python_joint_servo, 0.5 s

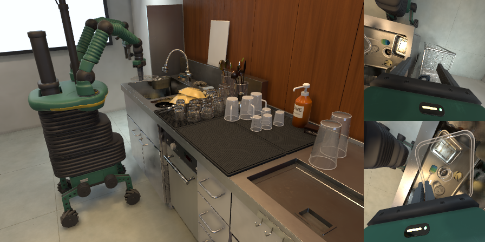R joints -12 27 20 94 -11 60 87, 469 12 351, 1 0 -100, 78 63 0, 7. L joints 24 27 -2 75 1 79 -27, 496 408 448, 0 -1 -100, 0 100 -1, 80. Torso joints 540. Base. Camera -96 -1806 835, 40 82 -41, 89 -45 -4
right.servo_j([-0.209, 0.479, 0.354, 1.635, -0.190, 1.054, 1.511])
right.gripper.move(0.007)
left.servo_j([0.425, 0.465, -0.042, 1.301, 0.025, 1.375, -0.469])
left.gripper.move(0.080)
torso.move(0.540)
base.move(0.000, 0.000, 0.000)

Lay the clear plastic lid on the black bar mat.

right.servo_j([-0.142, 0.238, 0.281, 1.860, -0.074, 1.051, 1.737])
right.gripper.move(0.001)
left.servo_j([0.424, 0.465, -0.042, 1.302, 0.024, 1.373, -0.469])
